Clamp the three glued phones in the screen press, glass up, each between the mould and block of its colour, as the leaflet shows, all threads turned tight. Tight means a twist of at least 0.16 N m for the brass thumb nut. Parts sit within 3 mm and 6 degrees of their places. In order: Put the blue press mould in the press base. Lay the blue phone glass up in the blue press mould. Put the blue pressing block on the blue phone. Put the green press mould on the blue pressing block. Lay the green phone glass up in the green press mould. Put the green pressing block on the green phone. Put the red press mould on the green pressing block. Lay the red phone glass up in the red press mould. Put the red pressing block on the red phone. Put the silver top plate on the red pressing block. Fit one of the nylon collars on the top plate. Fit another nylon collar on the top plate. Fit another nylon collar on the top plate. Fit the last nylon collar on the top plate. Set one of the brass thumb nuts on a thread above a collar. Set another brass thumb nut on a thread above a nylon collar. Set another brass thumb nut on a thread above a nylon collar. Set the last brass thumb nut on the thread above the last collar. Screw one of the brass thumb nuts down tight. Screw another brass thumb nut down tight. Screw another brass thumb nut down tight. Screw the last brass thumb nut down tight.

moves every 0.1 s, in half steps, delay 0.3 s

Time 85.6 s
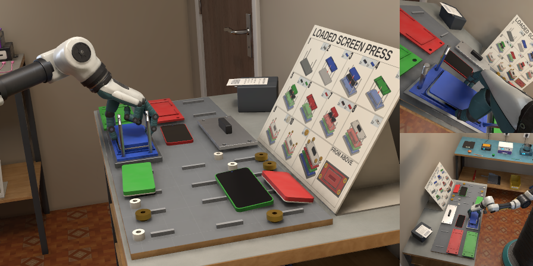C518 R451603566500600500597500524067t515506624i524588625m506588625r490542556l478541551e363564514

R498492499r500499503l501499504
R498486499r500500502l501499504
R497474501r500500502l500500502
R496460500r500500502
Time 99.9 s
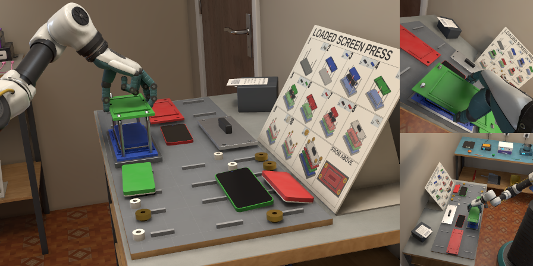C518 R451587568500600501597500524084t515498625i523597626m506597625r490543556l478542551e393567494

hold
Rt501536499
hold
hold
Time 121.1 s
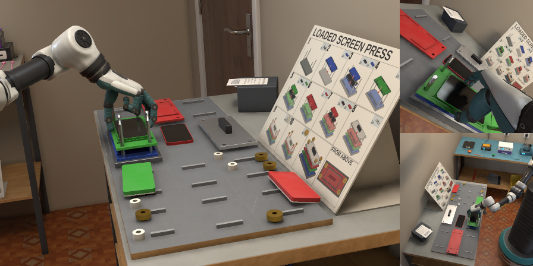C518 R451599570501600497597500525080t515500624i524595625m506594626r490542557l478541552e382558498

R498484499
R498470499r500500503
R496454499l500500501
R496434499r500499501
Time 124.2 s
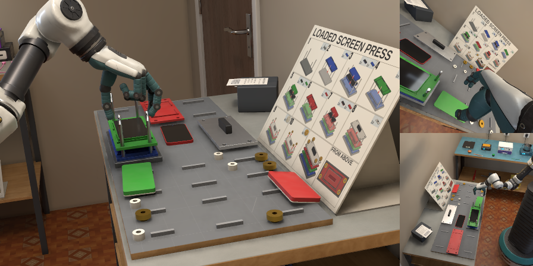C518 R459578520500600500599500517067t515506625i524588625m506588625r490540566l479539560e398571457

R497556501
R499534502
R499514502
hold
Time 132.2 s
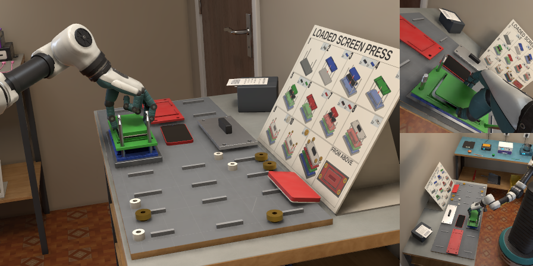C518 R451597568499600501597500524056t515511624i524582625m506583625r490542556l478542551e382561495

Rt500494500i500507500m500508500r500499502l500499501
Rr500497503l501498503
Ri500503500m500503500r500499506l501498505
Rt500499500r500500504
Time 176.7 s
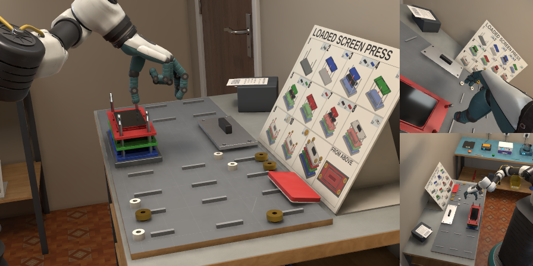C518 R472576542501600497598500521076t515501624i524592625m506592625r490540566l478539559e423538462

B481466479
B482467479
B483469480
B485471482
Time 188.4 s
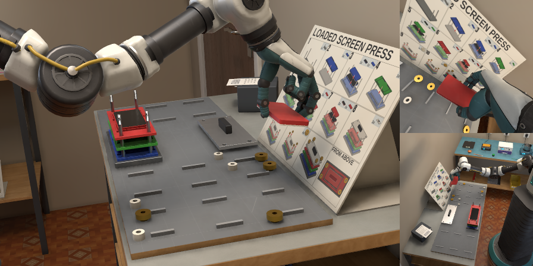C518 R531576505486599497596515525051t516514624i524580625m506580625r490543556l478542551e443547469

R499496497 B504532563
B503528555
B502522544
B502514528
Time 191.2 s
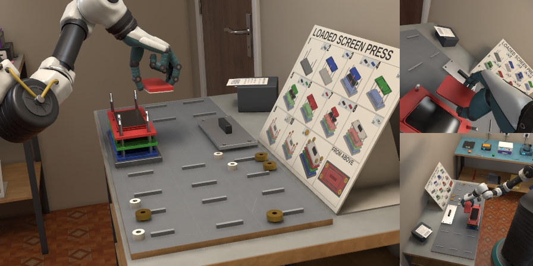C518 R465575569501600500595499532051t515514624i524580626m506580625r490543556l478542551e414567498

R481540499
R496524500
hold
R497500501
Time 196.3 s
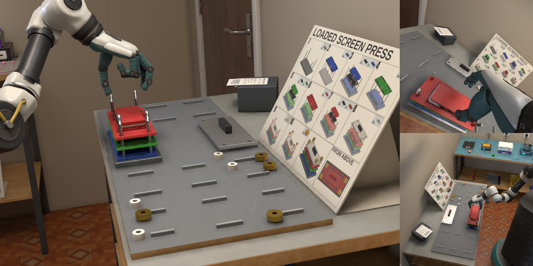C518 R451575566503600505597496524067t515506624i524587626m506588625r490540566l479539560e396576501

R509496504t500488500i500512500m500512500
R523496507t500485499i500513500m500515500
R546496514497500501500t500488499
R566498518i500505500
R584498523
R594498525497500501500
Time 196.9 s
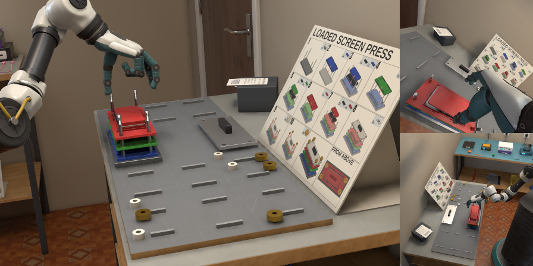C518 R455575567503600505597496524091t515494624i524599626m506600625r490540566l479539560e399575500

R595496527
R595494527498500499500
R595496525498502499500
R595498525497500501500
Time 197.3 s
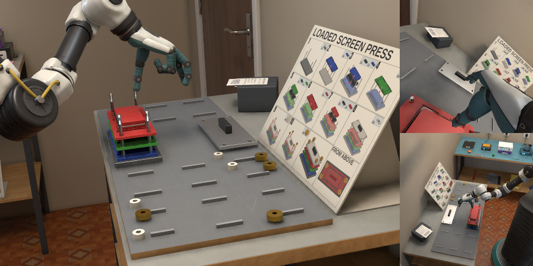C518 R474576572501600502597498524096t515490624i524603625m506602625r490540566l479539560e413568502

R594510525
R584526523500500500500
R558556517
R530578510499500497500
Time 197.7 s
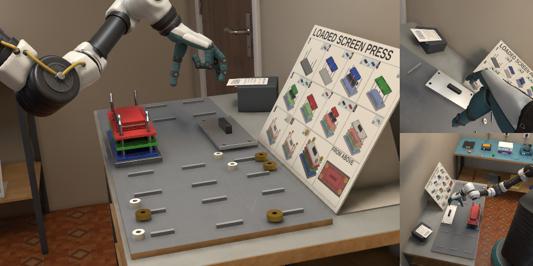C518 R494576578500600501597500524096t515491624i524603625m506602625r490540566l479539560e422559512

R509586504
R500578500
R496558500
R496534500
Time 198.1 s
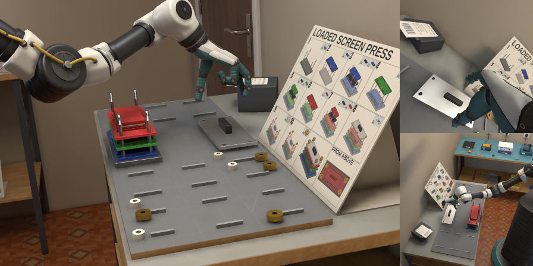C518 R506589581499600500597501524096t515491624i524603625m506603625r490540566l479539560e424555521

R496512500
hold
R496496499
hold
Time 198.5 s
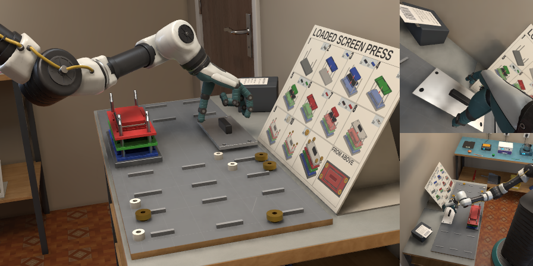C518 R506600581500600500597500524096t515491624i524603625m506603625r490540566l479539560e421557522

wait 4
R496494499
hold
hold
hold
R496506499
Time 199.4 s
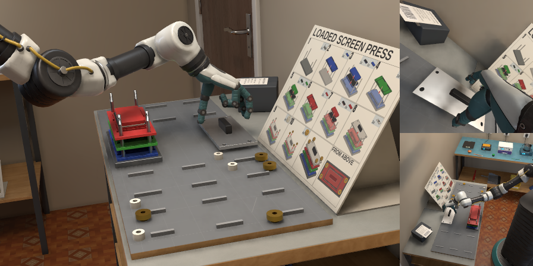C518 R506601581500600500597500524096t515491624i524603625m506603625r490540566l479539560e421558522

R496516499
R496526499
R496528499
R496524499
R496518499
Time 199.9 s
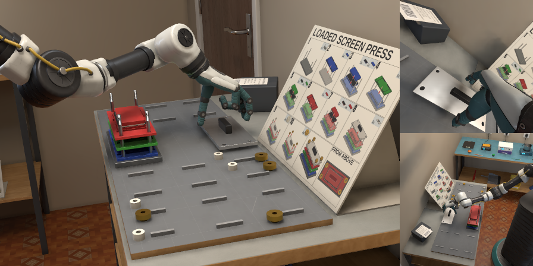C518 R506603580500600500597500524096t515491624i524603625m506603625r490540566l479539560e420558522

hold
R498500499
hold
hold
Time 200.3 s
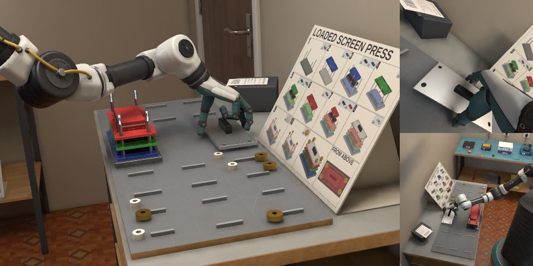C518 R505609580500600500597500524096t515491624i524603625m506603625r490540566l479539560e419559523

hold
Rt500513501i500487500m500488500
Rt500511502i500495501m500495500r500500499l500500499
Rt500520503i499492502m500492501r500500497l500500497
R496494499t501533501i499487503m500488500l501500497
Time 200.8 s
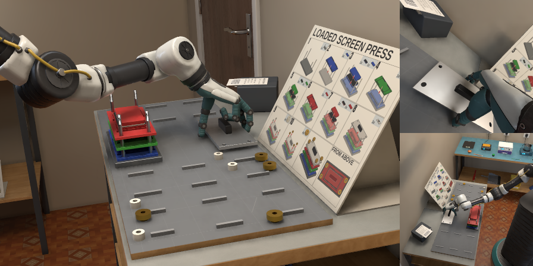C518 R506609580500600500597500524096t515491624i524603625m506603625r490540566l479539560e419559523

Rt501535500i499483503m500484500r500500497
Rt502534499i499481502m500482499r500500497l501501498
Rl501501498
Rr500500497l500500498
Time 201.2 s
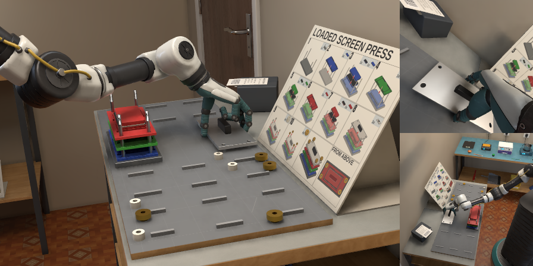C518 R505609580500600500597500524085t515499625i524599626m506599626r490540564l479539557e419559523

Rl500500498
R496490499r500501497l500500498
R496480499
R498460499r500501498l500501498
R498434499
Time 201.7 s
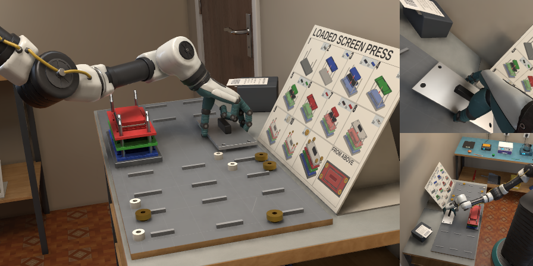C518 R506609580500600500597500524084t515498625i524598626m507598625r490540560l479540554e419559523

R496412499
R496398500r500501499l500501499
R486396498
R466400493
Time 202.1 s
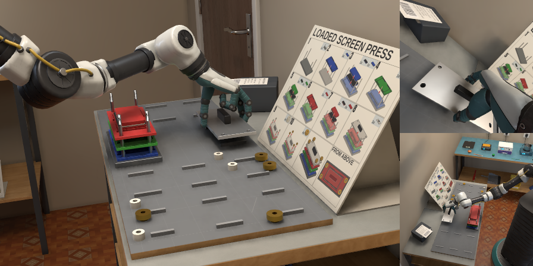C518 R506601580500600500597500524084t515498625i524598626m507598625r490541557l478541552e420558521

R441422485i499483502r499501499
R418452480
R401478478
R395490477
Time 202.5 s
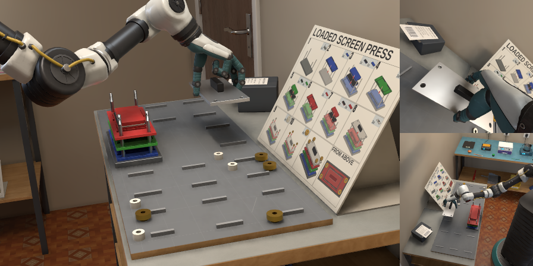C518 R501581579501600500597499524084t515498625i524598626m507598625r490542556l478542551e423557518

R395494477
R398496476
R401498478
R409498479
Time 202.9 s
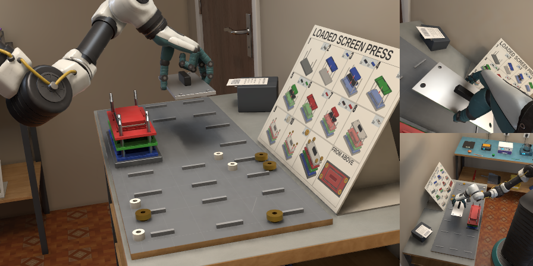C518 R481577575501600500597499524084t515498625i524598626m507598625r490543556l478542551e418563509

R427496484
R450496491
R472496495
hold
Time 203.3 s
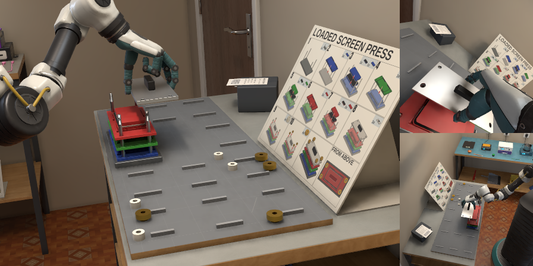C518 R462577570501600500597499524084t515498625i524598626m507598625r490543556l478542551e407571504

hold
hold
hold
hold
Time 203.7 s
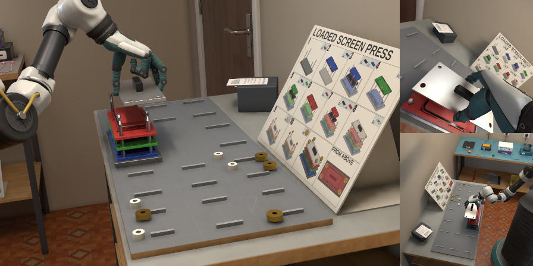C518 R457577569500600500597500524084t515498625i524598626m507598625r490543556l478542551e402573504

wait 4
R496496500
R495496502
hold
R497494501
hold
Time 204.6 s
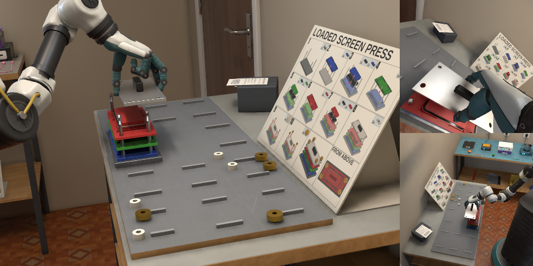C518 R457577569500600500597500524084t515498625i524598626m507598625r490543556l478542551e402573504

hold
R490496498
R478498496
R466502493
R464504494
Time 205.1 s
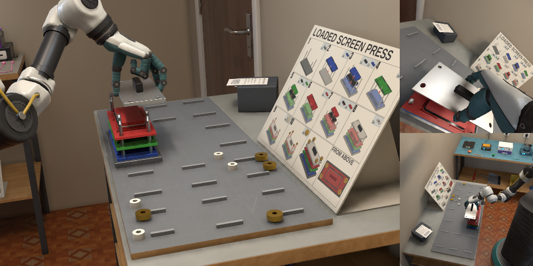C518 R457577569500600500597500524084t515498625i524598626m507598625r490543556l478542551e401573505

R474508496
R487510499
hold
hold
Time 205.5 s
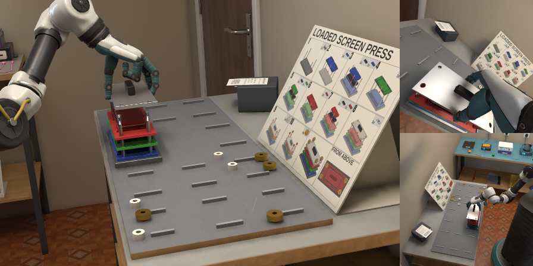C518 R452579568500600500597500524084t515498625i524598626m507598625r490543556l478542551e395576505

hold
hold
R496494500
hold
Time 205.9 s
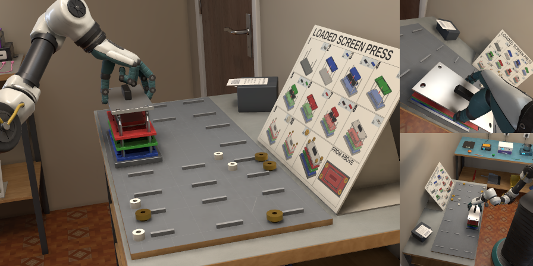C518 R451581568500600500597500524084t515498625i524598626m507598625r490543556l478542551e393577504

hold
hold
R498500499
R498504499
R498506499
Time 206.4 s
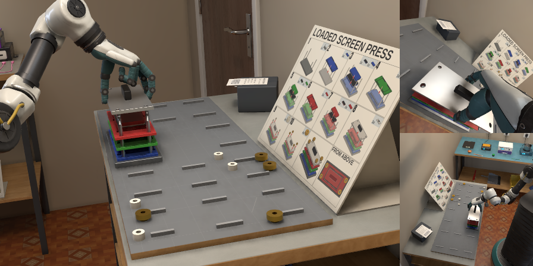C518 R451581568500600500597500524084t515498625i524598626m507598625r490543556l478542551e393577504

R497504501
R497502501
hold
hold
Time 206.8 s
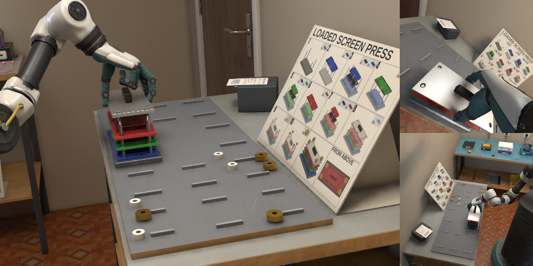C518 R451583567500600500597500524084t515498625i524598626m507598625r490543556l478542551e393577503

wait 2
R498498499
R498502499502500501500
R498512499
R498518499
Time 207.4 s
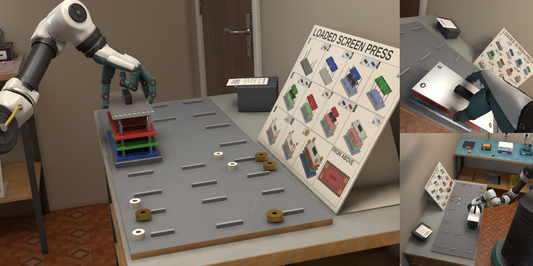C518 R451584567500600500597500524084t515498625i524598626m507598625r490543556l478542551e392577503

R496518500m499483500
R496512500
R497504501
hold
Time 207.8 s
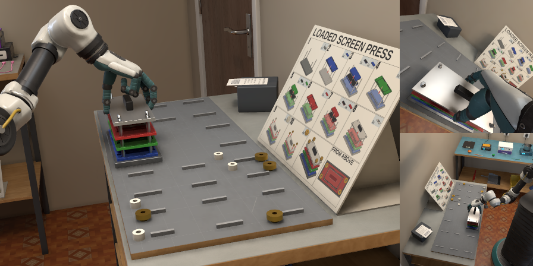C518 R451588567500600501597500524084t515498625i524598626m507598625r490543556l478542551e392577500

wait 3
R497498501t500517501i500492501m500491500
Rt499500500i500499500m500499500
Rt500498500i500502500m500502500
Rt500497500i500503500m500504500
Rt500497499i500503499m500504500
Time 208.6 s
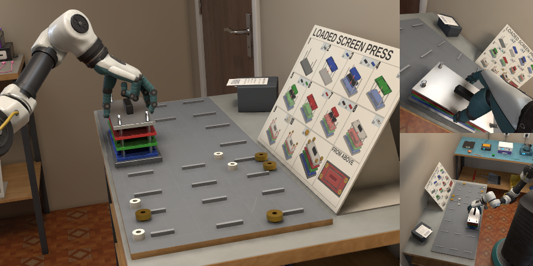C518 R451589567500600501597500524086t515497625i524598626m506598626r490543556l478542551e390578500

Rm500503500
Rt500497499m500503500r500499502l500499502
Rt500498500i500503499
Ri500504499
Rr500500501
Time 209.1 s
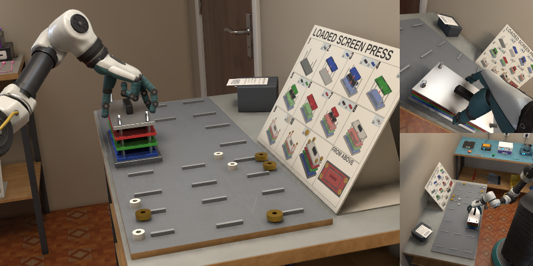C518 R451589567500600501597500524093t515493624i524600626m506602626r490543556l478542551e391578500

hold
Rt500499500r500498503l501498503
R497494501t500498500i500501500r501498503
R497490501m500501500r501498503l501500502
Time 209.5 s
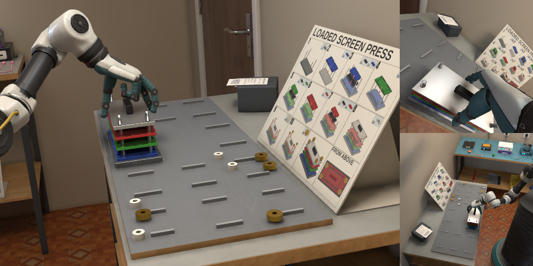C518 R451589567500600501597500524096t515491624i524603625m506604626r490542558l478541553e391578500

R497480501t500498500r500500502l501500502
R498468499r500500502
R499456502r500500502l500500502
R499446502i500502499r500500502l500500502
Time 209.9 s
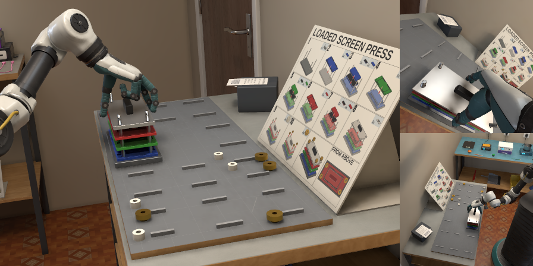C518 R451589567500600501597500524096t515490624i524603625m506605626r491539561l478539555e391578500

R497450501
R497460501r500501501l500500502
R497478501r500501501
R498488499r500501501
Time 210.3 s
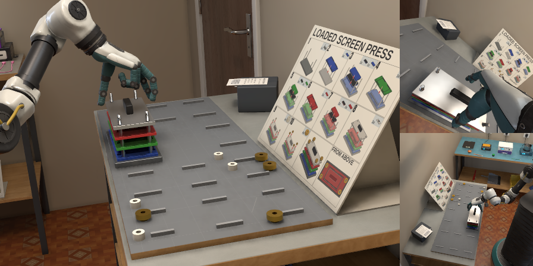C518 R451581567500600501597500524096t515489623i524603625m506605626r491539564l479539558e394576503

R498496499
hold
hold
hold
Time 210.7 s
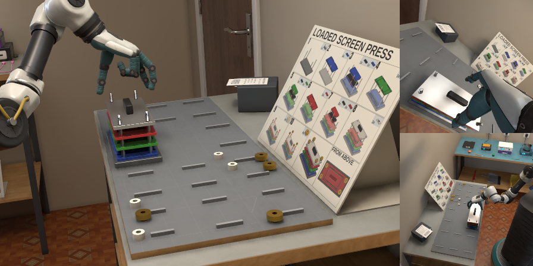C518 R451575567500600501597500524096t515489623i524601626m506605626r491540565l478539560e396575505

B500504495
B502515481
B504528463
B506537450
B506539449
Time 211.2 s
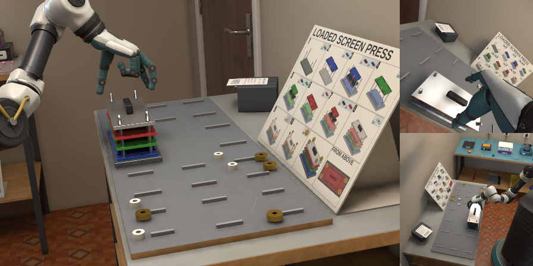C518 R451576567500600501597500523096t515489623i524601626m506605626r491540566l478539560e396575505

B505533458
B503520474
hold
hold
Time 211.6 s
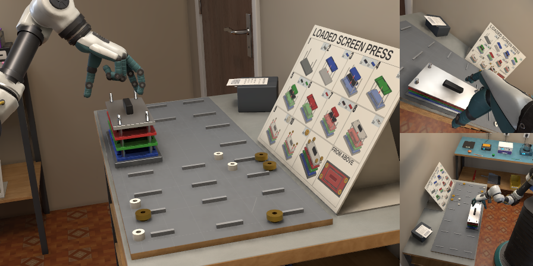C518 R444575559500600501599500510096t515489623i524601626m506605626r491540566l478539560e381576506

hold
hold
hold
hold
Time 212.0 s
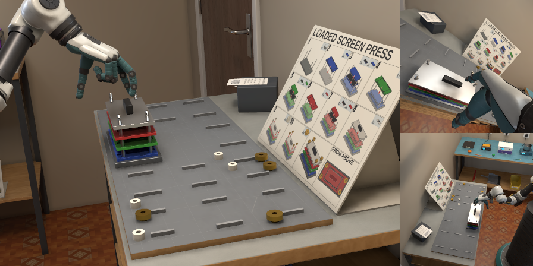C518 R442576556500600501600500506096t515489623i524601626m506605626r491540566l478539560e378575503

hold
hold
hold
hold
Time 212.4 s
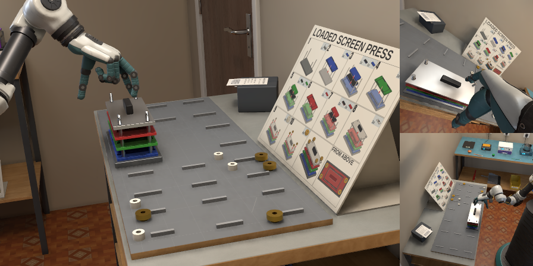C518 R442575556500600501600500506096t515489623i524601626m506605626r491540566l478539560e377576505

R509496499t500509501i500498499m500495499
R523496496t500515501i500492499m500489499
R549496490t500514501i500491500m500489500
R573496484t500511500i500489500m500488500
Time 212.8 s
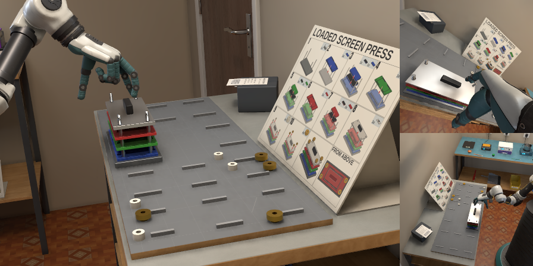C518 R443576556500600501600500506096t515489623i524601626m506605626r491540566l478539560e378575504

R590496480t500511500i500488500m500488500
R598496477t500511500i500490500m500488500
R600496477t500510500i500489500m500488500
R600496477t500509500i500488500m500488500
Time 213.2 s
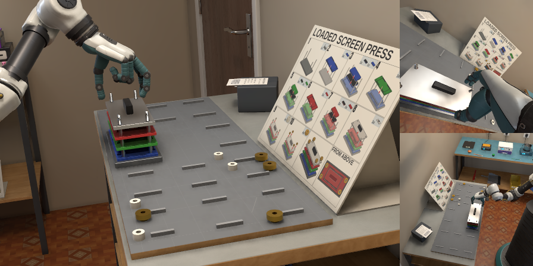C518 R453575554500600501600500506071t515505625i523590626m506592625r491540566l478539560e388570497

R601496478t500501500i500498500m500498500
R601498478499498497500t501516497i499492498m500492498r500500498l500500498
R599508479t500502499i500497499m500498499r499500500l501500500
R593522479t501515496i500489498m500491498r500500499l501500499
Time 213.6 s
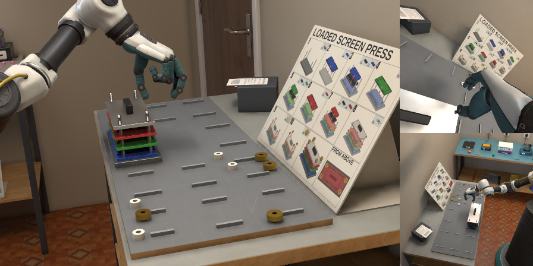C518 R474576549499600501600501506043t515518625i523575626m506576625r491540566l478539560e402559490

R567552484t499496501i501501501m500500501r500500501l500500501
R540580492t500507499i500498500m500497500r500500499l500500499
R513592499t499493502i500504501m500503501r500500501l500500501
R502586501m500502501
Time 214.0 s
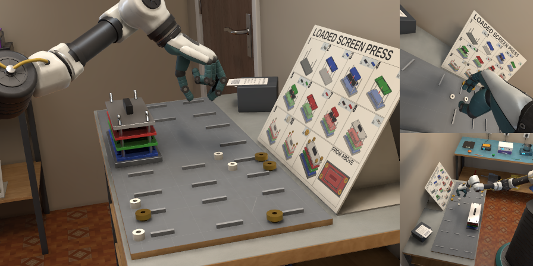C518 R496578544499600500600501507027t516527623i523568624m506570624r490540565l479539559e410553495

R495564502
R493538501
R496516500
hold
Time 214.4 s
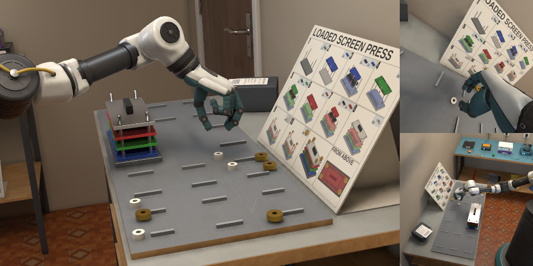C518 R502596543500600500600500507030t515525624i523570625m506570625r490540566l479539560e408556500

hold
hold
hold
hold
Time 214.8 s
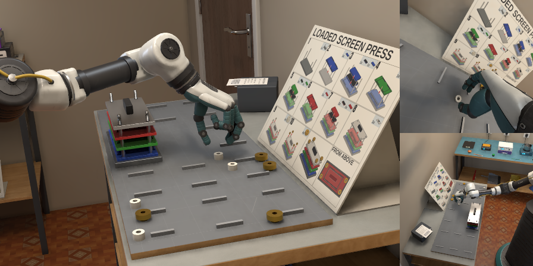C518 R502602543500600500600500507033t515523624i523570625m506571625r490540566l479539560e406557501

hold
R496494499
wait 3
R497506501
R496516500
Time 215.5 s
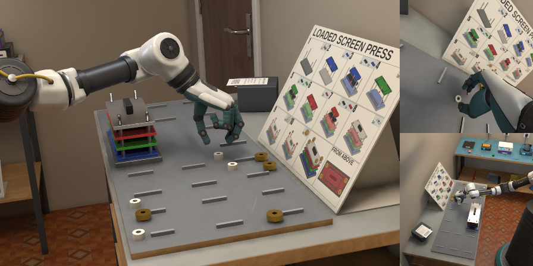C518 R501601543500600500600500507033t515523624i523570625m506571625r490540566l479539560e406557501

R494526500
R494530498
R496526499
R497516501
